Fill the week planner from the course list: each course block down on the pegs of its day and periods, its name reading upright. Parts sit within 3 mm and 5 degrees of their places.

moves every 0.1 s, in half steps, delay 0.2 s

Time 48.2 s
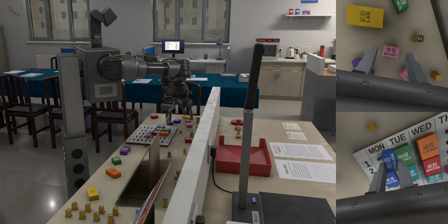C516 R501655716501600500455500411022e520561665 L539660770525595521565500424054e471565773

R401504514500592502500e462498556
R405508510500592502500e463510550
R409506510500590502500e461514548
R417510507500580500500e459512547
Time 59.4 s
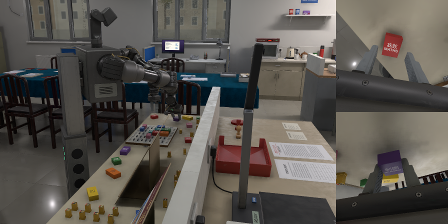C516 R519664773523585548410500543037e503580683 L477661799500600500554500416054e432555820

R462468405500450502500
R452480381500438502500
R445490366500430502500e572468374
R441496364500428502500e556472385
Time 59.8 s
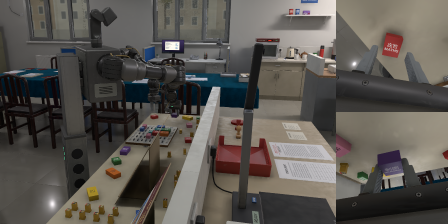C516 R513656760511585552402501520037e514572672 L477661799500600500554500416054e432555820

R441500362498426502500e543474395
R441500362498426502500e535474398
R441502360500428502500e526474406
R443500358500428502500
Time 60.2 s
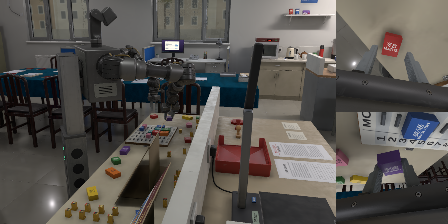C516 R502655734486585551404501473037e526566649 L477660799500600500554500416054e432555820

R443500358500428502500
R445502358500428500500
R445504356498428500500 L498500500
R447506358498428502500e503494448
